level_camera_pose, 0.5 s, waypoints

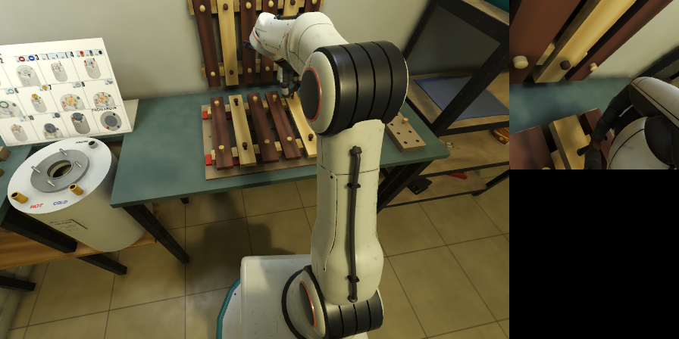R 150 530 728, 13 99 -5, 70 -6 72, 2, tips 24 50 154, 26 82 156, 9 64 89, -14 61 80, -31 59 72. Camera 603, 0 82 58, 100 0 0
R538633432513599495570494572002t500500500i500500500m500500500r500500500l500500500

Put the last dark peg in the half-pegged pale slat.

R538636432513599495570494571000t501508497i501493497m500499500l501500500
